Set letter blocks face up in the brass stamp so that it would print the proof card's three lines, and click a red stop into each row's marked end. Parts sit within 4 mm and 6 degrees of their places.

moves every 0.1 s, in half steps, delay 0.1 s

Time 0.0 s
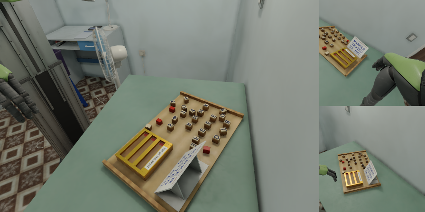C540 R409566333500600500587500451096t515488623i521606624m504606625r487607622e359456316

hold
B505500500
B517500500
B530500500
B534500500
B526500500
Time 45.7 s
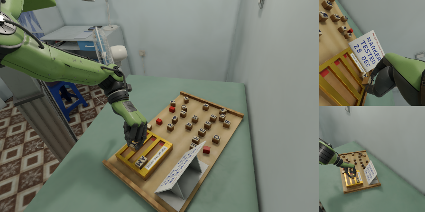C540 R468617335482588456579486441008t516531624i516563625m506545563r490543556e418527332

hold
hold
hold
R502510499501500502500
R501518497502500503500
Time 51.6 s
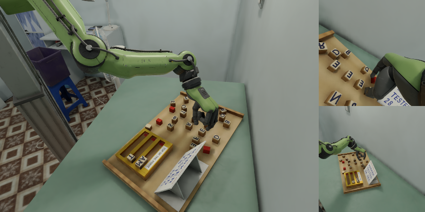C540 R527622359484596478574497433017t515524624i515570625m506543574r490540566e446555370

R506526506505502501500
R505528504507502500500
R502524503
R499520503504500500500
R500516500t500503500i500498500
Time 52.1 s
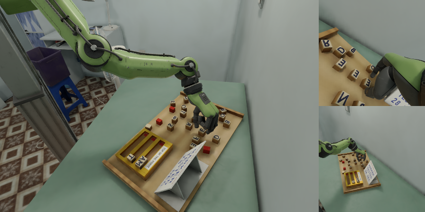C540 R528628360483597483574501432017t515524624i515570625m506543574r490540566e448556374

R500510500t500504500i500491500
R500506500
R500504500t500504500i500497500
R500502500500502500500t500503500i500499500
Rt500504499i500496499r500500499
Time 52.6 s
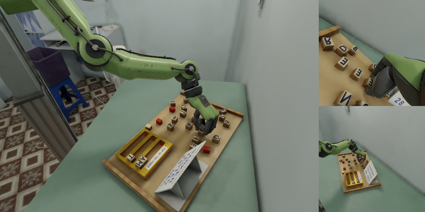C540 R528630360483597484573502432010t515528624i515564625m506543574r490540566e449556375

R500500500500500500500t501509497i502488496m500500497r500500497
Rt502515495i503483494
Rt501515496m500500497r500500497
R500496500t501515496m500500497r500500497
R500482500497500499500m500500497
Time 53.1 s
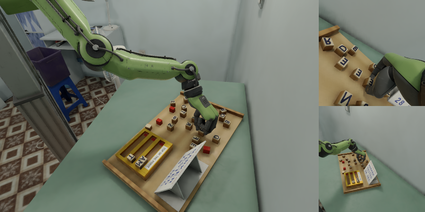C540 R528630360483597484573502432008t515529624i516561624m507543570r490540562e449556375

R496464498495500499500m500500497r500500497
R486448487489500497500m500500497r500500497
R472442475485500495500
R446454455482500492500t502515496i502486496m500500497r500501497
R424474440482500489500
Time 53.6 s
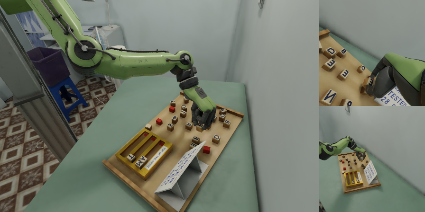C540 R522618354488596473573490433008t515530624i516561625m507544566r490541558e441553362

R418488439486500487500
R423492443489498488500i502485495m500501498r500501499
R425484451490496490500
R419474459491494489500
R413478477496494493500
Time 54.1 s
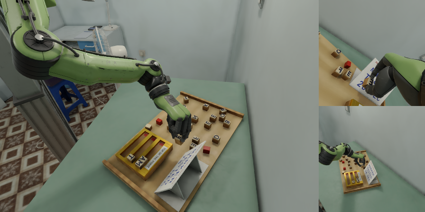C540 R501613339500593463573475437008t515530624i516561625m507545563r490542556e428535339

R409488490499494498500
R413498497504496502500
R417510500507498505500
R427522498511498507500
R440530496514498508500
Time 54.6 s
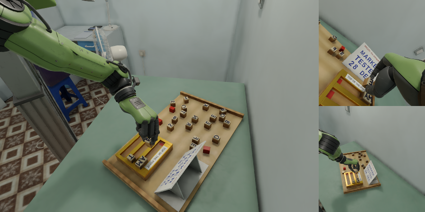C540 R479613337500595468577479439008t515530624i516561625m507545563r490542556e427516331

R451530496514500508500
R461524497511500507500
R477514497
R493506500503500501500
R498502501
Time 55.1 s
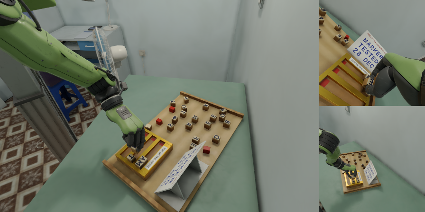C540 R471618337496597476578488438008t515530624i516561625m507545563r490542556e426514330

hold
hold
R500508500499500503500
R497518499
R497520499499502503500
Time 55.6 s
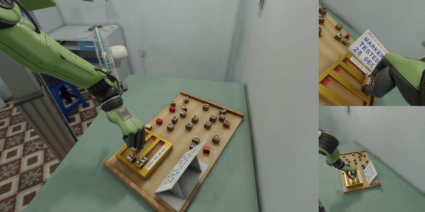C540 R470620336494597476578489438008t515530624i516561625m507545563r490542556e423517330

R500516500501502502500
R500512500501500502500
R500508500t503515496r499501500
R499504503
R498502504500500500500
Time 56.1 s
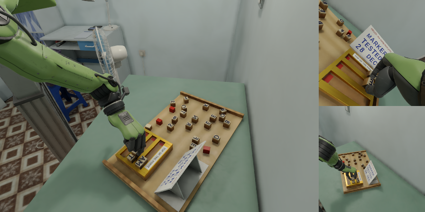C540 R470623336493597476577490437008t516530624i516561625m507545563r489543556e419522330

R496502505
R495502503500500500500
R496504500
R495506496500500500500
R497504495
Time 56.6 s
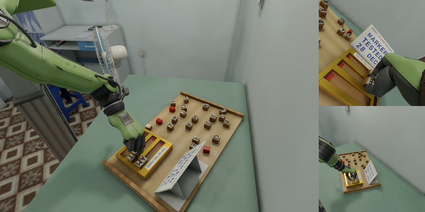C540 R469624336492597476577491437008t517530624i516562625m507545563r489543556e418523331

R497502495500500500500
hold
R499502498
hold
hold
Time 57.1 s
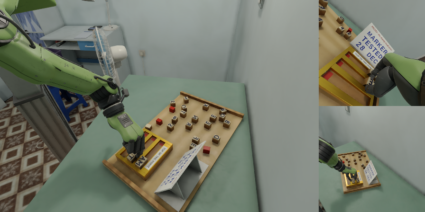C540 R469624335492597476577491437008t517530624i516562625m507545563r489543556e418523331

R500500500500500500500t501511497i501488496
R501502502t500504499i500496499
Rt500499500i500501500
Rt500498500i500502500
Rt501497500i501503500
Ri500502500
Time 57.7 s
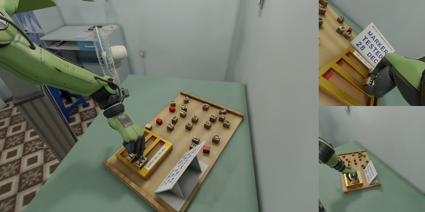C540 R469625336491597477577492437012t516528624i516564625m507545563r489543556e418523331

hold
Ri500502500m500500501
hold
R500496500
R500490500499500498500
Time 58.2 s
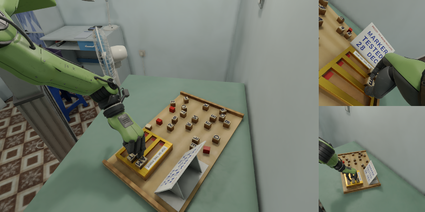C540 R469624336492597476577491437014t517526624i516566625m507545564r489543556e418523331

R502480503499496498500t499498500i499503500m500499503r500499504
R509468511498486501500m500499506r500499505
R524462525496474505500m500499507r501499505
R542468545496460509500t499498500m500500506r501499505
R558474561498448513500t499499500m499500504r501499504
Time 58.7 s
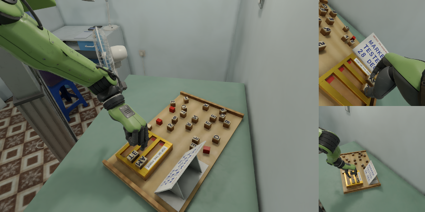C540 R475616341494596473588492453017t516525624i515569625m507543571r490542562e430511330

R568478574501440513500r500499504
R570482577503440512500m500500502
R569484576502442508500
R565482573503444505500
R561480569505444504500
